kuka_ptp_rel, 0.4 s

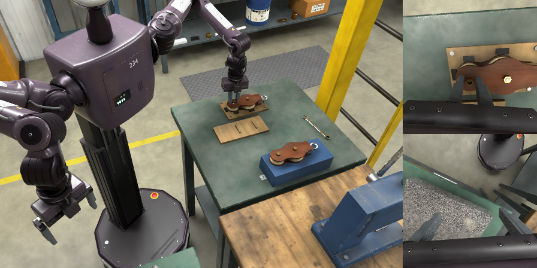R joints 14 132 -6 127 -72 38 125, 331 -389 322, 0 0 -100, 0 100 0, 110. L joints 71 113 -100 118 -62 -6 54, 229 493 62, 0 0 -100, 63 77 0, 22. Torso joints 851. Base. Camera 834 -521 1058, -43 55 -72, 79 61 0

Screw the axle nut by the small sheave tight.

L: PTP_REL {A1 3.72, A2 0.22, A3 -2.44, A4 -0.27, A5 -1.50, A6 -0.57, A7 50.90}
